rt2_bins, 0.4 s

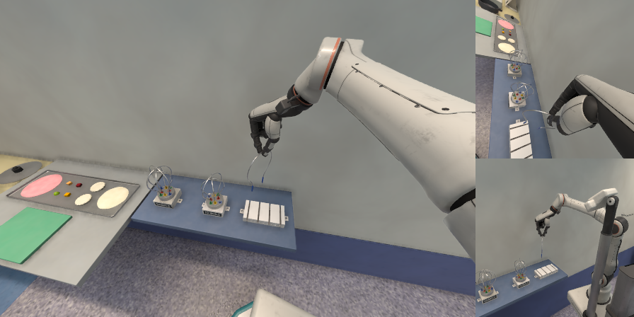R 451 288 375, 0 -1 -100, 48 88 -1, 0, tips 21 55 176, 23 75 178, 9 64 89, -14 61 80, -31 59 73. Base. Camera 19 191 691, 71 31 -63, 40 -92 0

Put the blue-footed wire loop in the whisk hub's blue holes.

0 122 153 148 128 128 72 255 128 128 128 128 128 128 128 128 128 128 128 128 128 128 128 128 128 128
